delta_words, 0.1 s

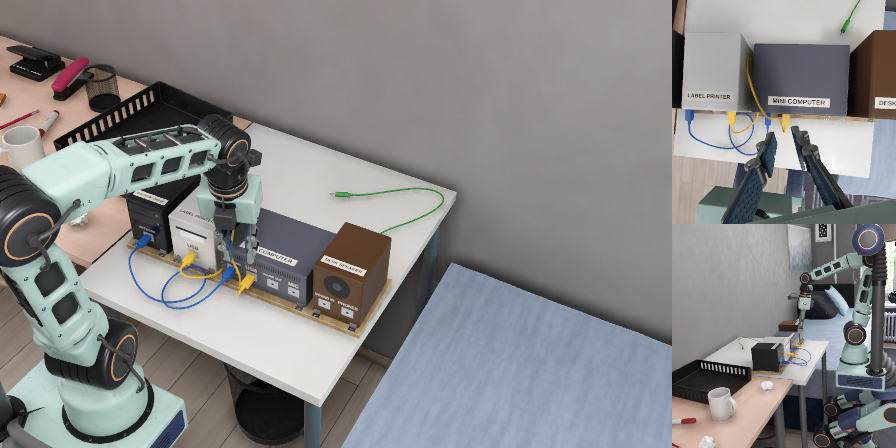R -140 917 957, 3 98 20, 99 0 -14, 28. Base. Camera 1815, 2 66 75, 100 -4 0

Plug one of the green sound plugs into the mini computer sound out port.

R right 18 up 28 away 14 ccw 15 B500500500
